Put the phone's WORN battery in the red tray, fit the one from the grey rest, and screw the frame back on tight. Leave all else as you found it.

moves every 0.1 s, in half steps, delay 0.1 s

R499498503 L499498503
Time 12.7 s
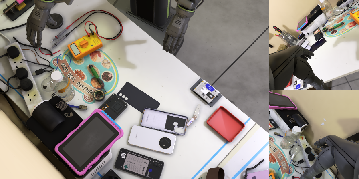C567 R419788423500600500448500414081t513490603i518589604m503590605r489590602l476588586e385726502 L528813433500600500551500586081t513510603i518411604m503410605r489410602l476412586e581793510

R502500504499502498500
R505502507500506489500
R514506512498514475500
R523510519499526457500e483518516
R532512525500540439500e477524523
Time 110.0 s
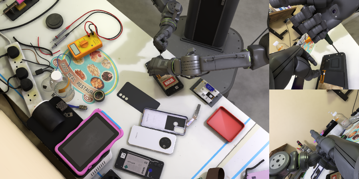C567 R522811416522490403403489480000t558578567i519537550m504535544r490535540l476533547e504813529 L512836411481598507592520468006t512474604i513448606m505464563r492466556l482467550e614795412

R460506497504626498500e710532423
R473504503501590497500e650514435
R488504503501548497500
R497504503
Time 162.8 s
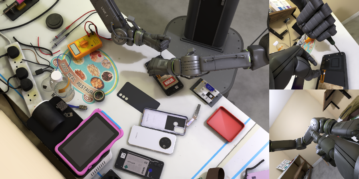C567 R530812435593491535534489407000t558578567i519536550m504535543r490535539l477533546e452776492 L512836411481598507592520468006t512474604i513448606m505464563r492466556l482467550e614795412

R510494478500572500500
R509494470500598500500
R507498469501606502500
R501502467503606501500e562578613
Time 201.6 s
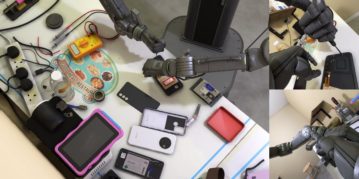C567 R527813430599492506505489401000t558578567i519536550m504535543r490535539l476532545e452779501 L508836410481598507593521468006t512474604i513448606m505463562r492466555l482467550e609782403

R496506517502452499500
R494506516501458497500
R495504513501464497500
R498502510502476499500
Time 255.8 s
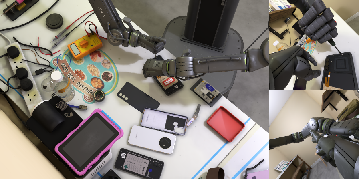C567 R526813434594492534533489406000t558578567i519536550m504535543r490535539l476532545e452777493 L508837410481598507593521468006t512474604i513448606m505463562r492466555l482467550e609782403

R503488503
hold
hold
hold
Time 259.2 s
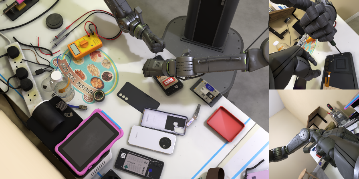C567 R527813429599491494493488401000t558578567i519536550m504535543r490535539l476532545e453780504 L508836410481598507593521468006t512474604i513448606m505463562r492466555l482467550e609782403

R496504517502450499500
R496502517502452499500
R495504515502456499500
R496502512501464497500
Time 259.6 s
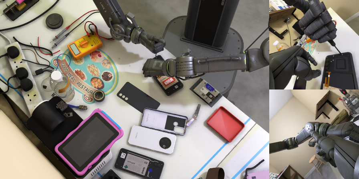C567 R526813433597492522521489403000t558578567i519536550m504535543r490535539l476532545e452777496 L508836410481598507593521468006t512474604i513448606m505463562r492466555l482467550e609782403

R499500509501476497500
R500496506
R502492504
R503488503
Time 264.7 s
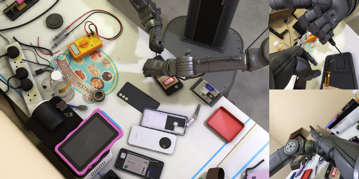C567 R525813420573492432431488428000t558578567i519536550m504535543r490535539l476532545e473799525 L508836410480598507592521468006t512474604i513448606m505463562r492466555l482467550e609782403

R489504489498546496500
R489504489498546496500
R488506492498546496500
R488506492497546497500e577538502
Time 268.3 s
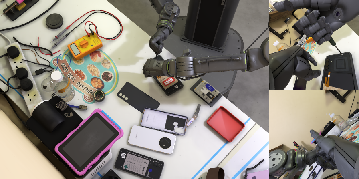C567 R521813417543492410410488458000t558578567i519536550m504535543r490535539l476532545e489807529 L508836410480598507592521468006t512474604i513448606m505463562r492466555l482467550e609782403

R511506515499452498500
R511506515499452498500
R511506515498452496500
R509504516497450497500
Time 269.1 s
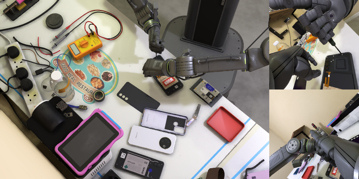C567 R526813422585492448447489416000t558578567i519536550m504535543r490535539l476532545e463791519 L508836410480598507592521468006t512474604i513448606m505463562r492466555l482467550e609782403

R503502518499452498500
R504504520499450498500
R501504519499450498500
R501504519499450498500
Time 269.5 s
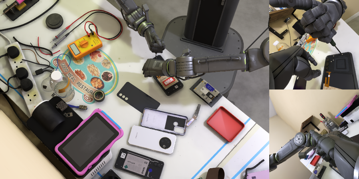C567 R527813426596491473472488405000t558578567i519536550m504535543r490535539l476532545e455783510 L508836410481598507593521468006t512474604i513448606m505463562r492466555l482467550e609782403

R499504518501450497500
R499504518501450497500
R499504518502450499500
R497504519500450500500
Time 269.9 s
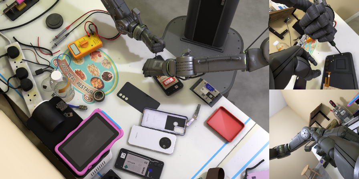C567 R527813430600491501500488401000t558578567i519536550m504535543r490535539l476532545e452779502 L508836410481598507593521468006t512474604i513448606m505463562r492466555l482467550e609782403

R496504517499452498500
R495504515501456497500
R496504512501464497500
R497504508501476497500
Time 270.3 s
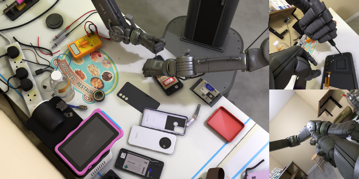C567 R526814433596492528527489404000t558578567i519536550m504535543r490535539l476532545e452777494 L508836410481598507593521468006t512474604i513448606m505463562r492466555l482467550e609782403

hold
hold
hold
hold
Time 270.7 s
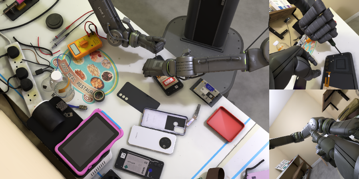C567 R525814434593492535534488407000t558578567i519536550m504535543r490535539l476532545e452777493 L508836410481598507592521468006t512474604i513448606m505463562r492466555l482467550e609782403

R503498501
R504494500
R504490500
R503486501
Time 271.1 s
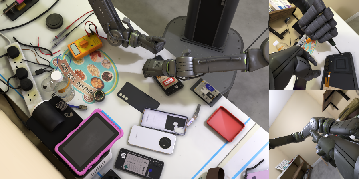C567 R526813434593491535534489407000t558578567i519536550m504535543r490535539l476532545e452777493 L508837410481598507593521468006t512474604i513448606m505463562r492466555l482467550e609782403

hold
R503494503
hold
hold
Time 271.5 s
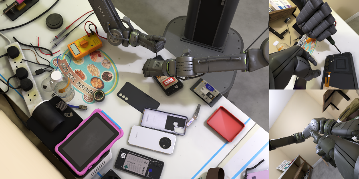C567 R526812434593490535534488407000t558578567i519536550m504535543r490535539l476532545e452776493 L508836410481598507593521468006t512474604i513448606m505463562r492466555l482467550e609782403

hold
hold
hold
R503488501 L485498500517488495500
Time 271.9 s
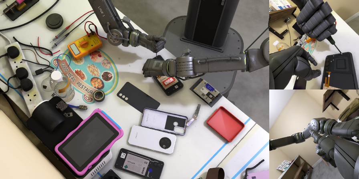C567 R526812434593490535534488407000t558578567i519536550m504535543r490535539l476532545e452776493 L508836410481598507593521468006t512474604i513448606m505463562r492466555l482467550e609782403

R497478499 L470498500536476487500
R472478495500502500500 L456500499549466484500
R443486487500506500500 L454500498551464483500
R419494482500508500500 L454500498553462482500
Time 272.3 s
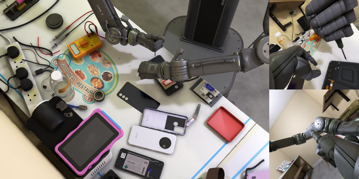C567 R521809433594490534533489406000t558578567i519536550m504535543r490535539l476532545e450774495 L502837410486595528598518489006t512474604i513448606m505463562r492466555l482467550e602784405

R408496478500510500500 L454500498553462482500
R403496476500510500500 L454500500553462482500e438500524
R406498477500510500500 L457502501549464484500e439494521
R435498484 L464508507538472488500e449492519
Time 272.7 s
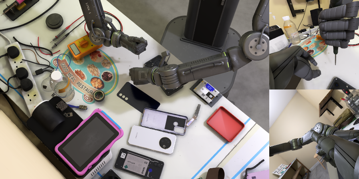C567 R505808429595490528527489404000t558578567i519536550m504535543r490535539l476532545e449771496 L493837411487583554599506515006t512474604i513448606m505463562r492466555l482467550e591784409

R468500492 L474518515526480494500e461500521
R495506489 L485526526514490496500
R506514484 L493530529
R510520478 L497526525
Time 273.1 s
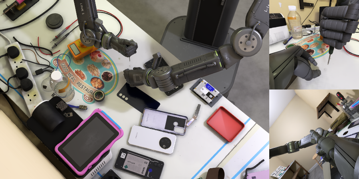C567 R501810427596490527526489404000t558578567i519536550m504535543r490535539l476532545e450772494 L489840415485576563597500523006t512474604i513448606m505463562r492466555l482467550e586785413

R510522478 L499522513
R507520482
R505516487 L502504504
R505510491 Lt499499500
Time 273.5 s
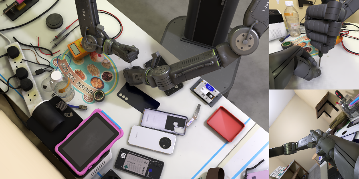C567 R502813423596490527526489404000t558578567i519536550m504535543r490535539l476532545e452775490 L489843416485576563597500523006t513474604i513448606m505463562r492466555l482467550e585786415

Li499500500
hold
hold
hold
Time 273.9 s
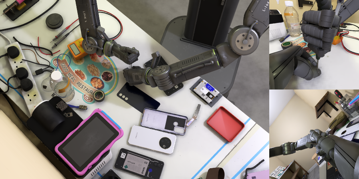C567 R502814422596490527526489404000t558578567i519536550m504535543r490535539l476532545e452776489 L489843416485576563597500523005t513474604i513448605m505463562r492466555l482467550e585786415

hold
Lt498500500
hold
R501498502
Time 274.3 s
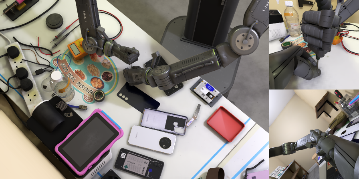C567 R502814422596490527526489404000t558578567i519536550m504535543r490535539l476532545e452776489 L489843416485576563597500523005t513473605i513448605m505463562r492466555l482467550e585786415

R501496502
hold
R501496502
R501498502
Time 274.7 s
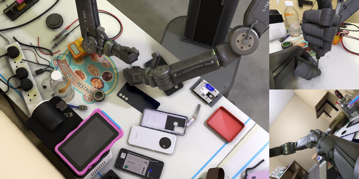C567 R502814423596490527526489404000t558578567i519536550m504535543r490535539l476532545e452776490 L489843416485576563597500523005t513473605i513448605m505463562r492466555l482467550e585786415

hold
Lt497500500
Li500499499
hold
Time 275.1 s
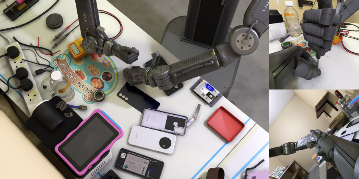C567 R501814423596490527526489404000t558578567i519536550m504535543r490535539l476532545e452776490 L489843416485576563597500523005t513473605i513448605m505463562r492466555l482467550e585786415

Lt498498500i500501500
Lt499495500i500502501
Li500503501
Lt499494500i501505500
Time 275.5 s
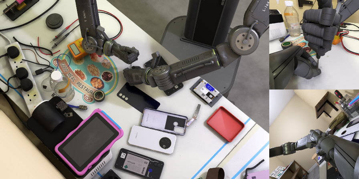C567 R501814423596490527526489404000t558578567i519536550m504535543r490535539l476532545e452776490 L489843416485576563597500523001t514470605i513449606m505463562r492466555l482467550e585786415

Lt499494500i501506500
Lt499500500i501506500
Li500506499
Lt499493498m500500499r500500499
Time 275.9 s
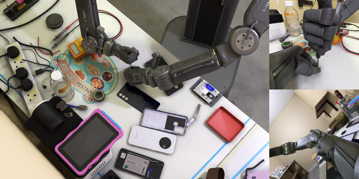C567 R501814423596490527526489404000t558578567i519536550m504535543r490535539l476532544e452776490 L489843416485576563597500523000t515468605i514456606m505463562r492466555l482467550e585786415

Lt499492498i501504498m500500497r500500498l500500498
Lt499491497r500500497
Li501504498m500500497l501500498
Lt498493498m500500497r500500498l501499498
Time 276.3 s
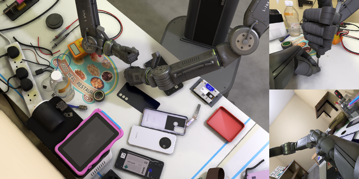C567 R501814423596491527526489404000t558578567i519536550m504535543r490535539l476532544e452776490 L489843416485576563597500523000t515466605i514456605m505463559r492466553l482467548e585786415

Lr500499498
hold
hold
R503496501
R503490501
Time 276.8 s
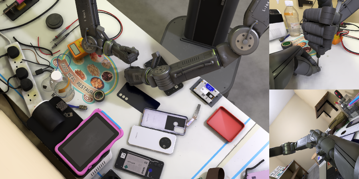C567 R501814423596491527526489404000t558578567i519536550m504535543r490535539l476532544e452775490 L489843416485576563597500523000t515466605i514456605m505463557r492465551l482466546e585786415

R503486501
R503482501
R502480506
R501478508 Lr500500499l500500499
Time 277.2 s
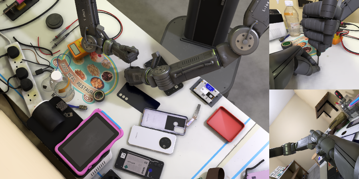C567 R501811423596490527526489404000t558578567i519536550m504535543r490535539l476532544e451774491 L489843416485576563597500523000t515464604i515458604m505463557r492465551l482466546e585786415

L503500501
hold
R503496501
Lt499495498
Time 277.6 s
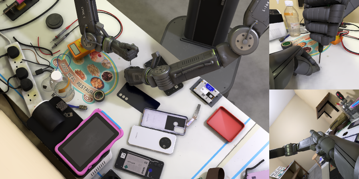C567 R501809424596490527526489404000t558578567i519536550m504535543r490535539l476532544e450773492 L489843416485576563597500523000t515464604i514456605m505463557r492466550l482466546e585786415

hold
hold
hold
Lt498496499i500504499
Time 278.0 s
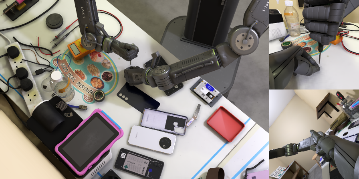C567 R501809424596490527526489404000t558578567i519536550m504535543r490535539l476532544e450773492 L489843416485576563597500523000t515464604i514456605m505463557r492466550l482466545e585786415

Lt498500499i500500499m500500502r500500502l500500501
Lt498506500i499495500m500500504r500500503l500500502
Lt498509500i499493500m500500504r500500503l500500503
Lt498510501i499493501r500500503
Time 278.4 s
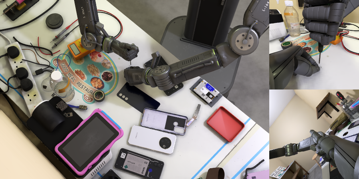C567 R501809424596490527526489404000t558578567i519536550m504535543r490535539l476532544e450773492 L489843416485576563597500523000t514466604i514454605m505463560r492466552l482466547e585786415

Lt498509501i499493501m500500502
Lt498507501i499494501l500500501
Lt497506501i499495501r500500501
Lt497505500i499495501
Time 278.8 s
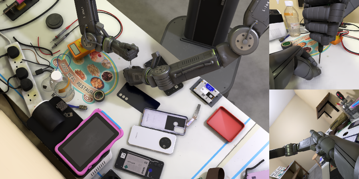C567 R501809424596490527526489404000t558578567i519536550m504535543r490535539l476532544e450773492 L489843416485576563597500523006t514475604i513448605m505463563r492466555l482466549e585786415

Ll500501501
hold
Li499497500
Lt500490497i501509497m500500499r500500499l501500499
Lt502478493i504520492m500500497r500500497l501500498
Lt503468485i506530484
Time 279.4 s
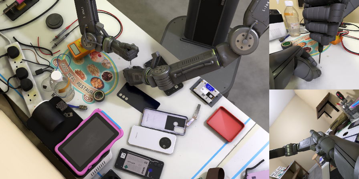C567 R501809424596490527526489404000t558578567i519536550m504535543r490535539l476532544e450773492 L489843416485576563597500523000t514467602i517457602m505463561r492466554l482467549e585786415

R501494508 L503494501t499507503i497490503m500500501r500500501l500500501
R500488515500502500500 L504486498
R508488508500524500500 L501478493
R521492493498556501500 L500470489i498496501
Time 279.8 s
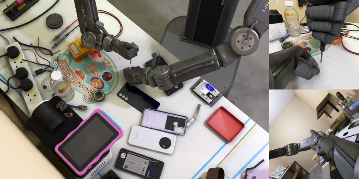C567 R501808425597490523522489403000t558578567i519536550m504535543r490535539l476532544e449772495 L489842416485577563597500523004t513472604i514448605m505463562r492466555l482467550e585785414

R528498484500570500500 L504472490494504502500
R520500490500552500500 L506482493493504503500
R511502495
hold
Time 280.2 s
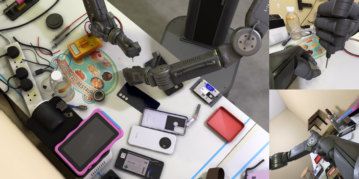C567 R505808422599490493492488401000t558578567i519536550m504535543r490535539l476532544e449772504 L489839414485578561598502522006t513474605i513447605m505463562r492466555l482467550e586784412

R502500499
hold
hold
hold
hold
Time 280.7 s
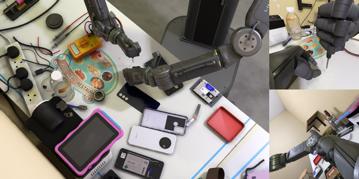C567 R505808421599490492491488401000t558578567i519536550m504535543r490535539l476532544e449772504 L489839414485578560598502522006t513474605i513447605m505463562r492466555l482467550e586784412

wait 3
R511498491500530500500 L504494494494504502500
R519498483500560500500 L507488486487510505500
R524500479500580500500 L516488482472518510500
R522502480500586500500 L527488487460526513500
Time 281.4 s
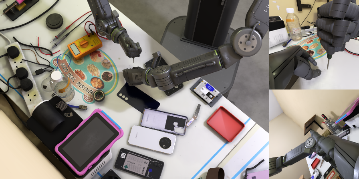C567 R506808418595489472470487405000t558578567i519536550m504535543r490535539l476532544e451775509 L489838412486581557598504518006t513474605i513447605m505463562r492466555l482467550e587783411

R520504481502588499500e554580551 L535492490452532516500
R514504481502590499500e570592542 L539492490451534516500
R510504483504590498500e585602532 L540494492451536516500
R505506485504592498500e601608518 L538494493451536516500
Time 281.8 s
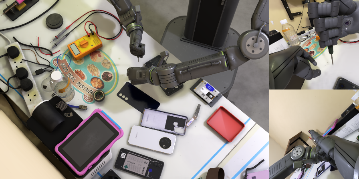C567 R508808413569488429428487432000t558578567i519536550m504535543r490535539l476532544e461790517 L495837409486593535599516497006t513474605i513447605m505463562r492466555l482467550e595782407

R502506488504592498500 L538494493449536517500
R501506491504592500500 L536494493452534516500
R500504496504592498500e652600486 L526494495466524512500
R499502498502592499500e684592484
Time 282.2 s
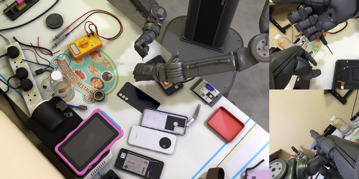C567 R506809410523489403403488478000t558578567i519536550m504535543r490535539l476532544e482807517 L501836407482598510594521471006t513474605i513447605m505463562r492466555l482467550e602781404

R496502502500592500500e708578480
R496504506502586499500e712554474
R504510509502562499500e662528478
R510516509e601508488
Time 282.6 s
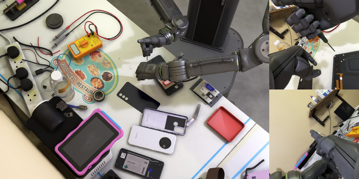C567 R504809410473490404405488528000t558578567i519536550m504535543r490535539l476532544e515818513 L502836407480598507592521467006t513474605i513447605m505463562r492466555l482467550e602781403

R509516507e553502497
R506512504e531500502 L501500502
hold
R503502501
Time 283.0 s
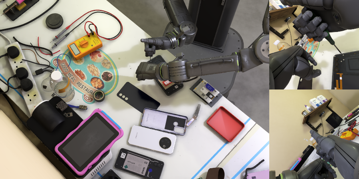C567 R505812411464490407408488537000t558578567i519536550m504535543r490535539l476532544e522818513 L502836406480598507592521468006t513474605i513447605m505463562r492466555l482467550e602781403

hold
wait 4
R499498503
hold
hold
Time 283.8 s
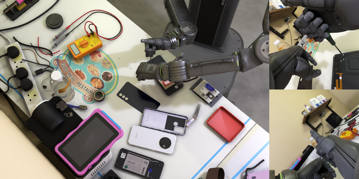C567 R505812411464490407408488537000t558578567i519536550m504535543r490535539l476532544e522818513 L502836406480598507592521468006t513474605i513447605m505463562r492466555l482467550e602781403

hold
R501502502
R502506504e514498503
R502508504e521498504
R501508502e523498503
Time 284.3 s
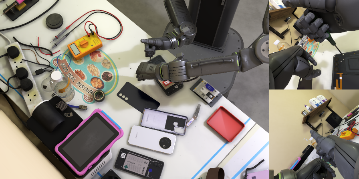C567 R505813411464490407408488537000t558578567i519536550m504535543r490535539l476532544e524818514 L502836406480598507592521468006t513474605i513447605m505463562r492466555l482467550e602781404

hold
hold
R501502502
hold
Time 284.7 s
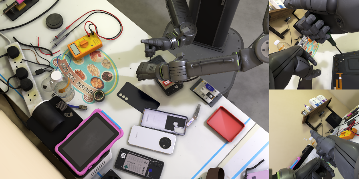C567 R505813411464491407408488537000t558578567i519536550m504535543r490535539l476532544e526818514 L502836406480598507592521468006t513474605i513447605m505463562r492466555l482467550e602781404

hold
R501498502
R501494502
R501492502
hold
R503494503
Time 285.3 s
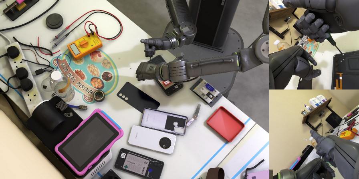C567 R505813411464491407408488537000t558578567i519536550m504535543r490535539l476532544e526818515 L502836406480598507592521468006t513474605i513447605m505463562r492466555l482467550e602781404

hold
hold
R503500501
R503502501
R503504501
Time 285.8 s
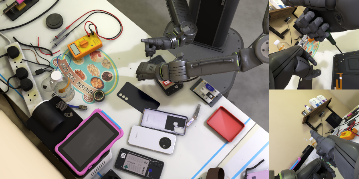C567 R505812411464490407408488537000t558578567i519536550m504535543r490535539l476532544e526818515 L502836406480598507592521468006t513474605i513447605m505463562r492466555l482467550e602781404

R501506502
R501506502
hold
hold
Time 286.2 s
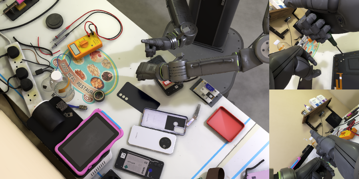C567 R505813411464490407408488537000t558578567i519536550m504535543r490535539l476532544e526818514 L502836406480598507592521468006t513474605i513447605m505463562r492466555l482467550e602781404

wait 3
R501502502
R501504502
R503506503497492499500
R507506501497480499500
R512504502497468499500
